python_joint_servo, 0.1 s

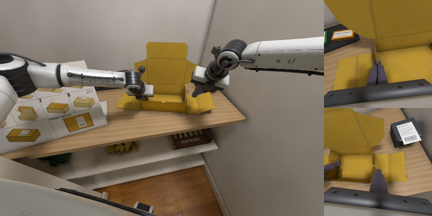R joints 113 21 -116 86 -85 52 -115, 608 -48 958, 42 21 -88, 4 -98 -21, 0. L joints 96 41 -111 97 55 -60 78, 629 227 870, 59 8 -81, 13 -99 0, 3. Torso joints 324. Base. Head 13 45. Camera 148 18 1296, 69 16 -71, 22 -98 0
right.servo_j([1.966, 0.366, -2.024, 1.500, -1.476, 0.914, -2.004])
right.gripper.move(0.000)
left.servo_j([1.675, 0.711, -1.940, 1.688, 0.964, -1.039, 1.366])
left.gripper.move(0.003)
torso.move(0.324)
base.move(0.000, 0.000, 0.000)
head.move(0.223, 0.788)

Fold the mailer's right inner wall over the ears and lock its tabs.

right.servo_j([1.997, 0.351, -2.129, 1.515, -1.600, 0.906, -1.921])
left.servo_j([1.663, 0.705, -1.945, 1.666, 0.989, -1.029, 1.346])
left.gripper.move(0.000)
